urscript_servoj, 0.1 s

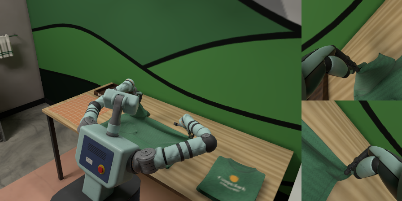R joints 114 71 -91 107 -133 72 -130, 630 -189 78, 3 0 -100, 100 1 3, 0, tips 8 41 101, 16 28 99, 2 44 107. L joints 78 64 -23 95 95 -112 71, 651 290 161, 3 0 -100, -100 -1 -3, 0, tips 10 -42 101, 17 -35 103, 3 -41 104. Torso joints 109. Base. Camera -587 -801 1020, 70 55 -45, 63 -78 3
servoj([1.9963, 1.2453, -1.5961, 1.8654, -2.3298, 1.2540, -2.2626]) # right
rq_move(255) # right
set_thumb([0.008, 0.041, 0.101]) # right
set_index([0.016, 0.028, 0.099]) # right
set_middle([0.002, 0.044, 0.107]) # right
servoj([1.3555, 1.1170, -0.4033, 1.6575, 1.6543, -1.9544, 1.2446]) # left
rq_move(255) # left
set_thumb([0.010, -0.042, 0.101]) # left
set_index([0.017, -0.035, 0.103]) # left
set_middle([0.003, -0.041, 0.104]) # left
set_torso([0.109])
set_base([0.000, 0.000, 0.0000])

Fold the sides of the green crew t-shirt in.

servoj([1.9962, 1.2480, -1.5965, 1.8695, -2.3288, 1.2555, -2.2631]) # right
set_thumb([0.018, 0.070, 0.083]) # right
set_index([0.014, 0.017, 0.091]) # right
set_middle([0.005, 0.026, 0.097]) # right
servoj([1.3558, 1.1239, -0.4049, 1.6632, 1.6704, -1.9614, 1.2536]) # left
set_thumb([0.017, -0.070, 0.082]) # left
set_index([0.015, -0.016, 0.089]) # left
set_middle([0.004, -0.029, 0.098]) # left
